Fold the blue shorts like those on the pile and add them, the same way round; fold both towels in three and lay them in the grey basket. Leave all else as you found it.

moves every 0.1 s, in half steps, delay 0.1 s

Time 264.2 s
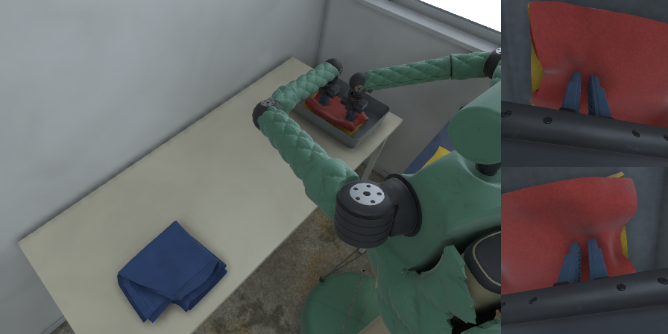C554 R620796544503600497571496429012e729690509 L592796571497600503571504429012e518716469

R506500488500500500510 L491498504500500500518
R507500490 L491500504
R507500490500500500509 L491500504500500500509
R507500490 L491498504
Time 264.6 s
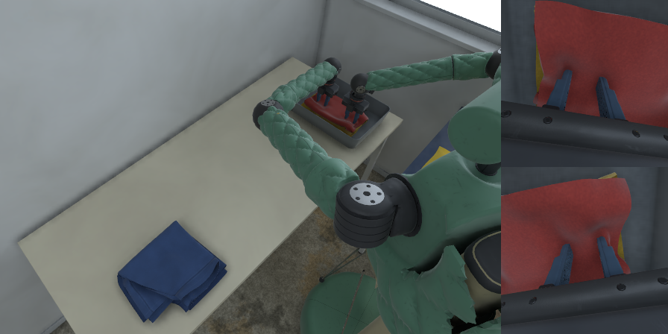C554 R621796542502600498571497429036e731690508 L590796573497600503570504429036e518716469

R507500490500500500508 L491498504500498500510
R507500490 L489500506
R507498490499500498508 L489500506500500500509
R507498490 L489500506
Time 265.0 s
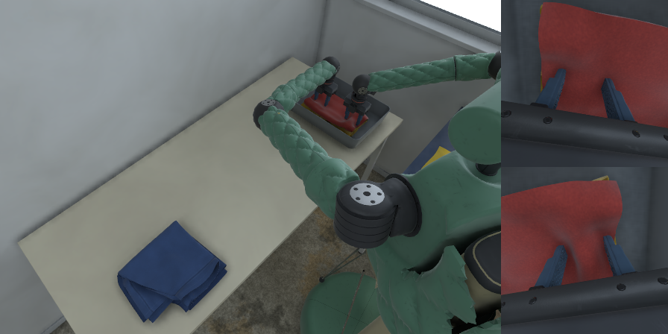C554 R623796541502600498571497429053e733690507 L589796574498600502571503430053e519716470

R507498490500500500508 L489500506500500500509e523500510
R507498490 L489500506
R507498490499500498507 L491498504501500502508
R507498490 L489500506
